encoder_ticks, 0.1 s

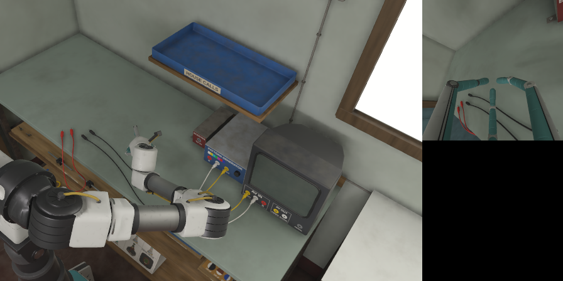R joints 67 40 -110 111 -2 -30 -110, 569 84 88, 52 63 -58, -30 -50 -81, 21, tips 0 -17 200, 15 9 200, -15 9 199. Torso joints 395. Base. Camera -183 -690 1283, 58 34 -74, 57 -81 8
2808,2500,800,3316,2023,1706,801,21,0,-17,200,15,9,200,-15,9,199,395,0,0,2048

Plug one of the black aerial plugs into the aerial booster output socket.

2886,2415,730,3260,2105,1816,758,22,0,-17,199,15,9,200,-15,9,200,394,0,0,2048
